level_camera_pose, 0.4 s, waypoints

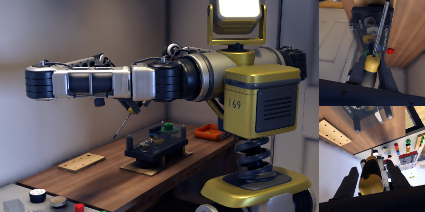R -66 364 1575, -53 69 -49, 68 0 -73, 56. L -87 387 1556, 47 77 44, -68 0 73, 26. Base. Camera 600, 0 24 97, 100 0 0
R484591644447569451568500427056 L478597639547577544432500573026 B500500500

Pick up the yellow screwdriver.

R484591644447569451568500427023 L478597639547577544432500573001
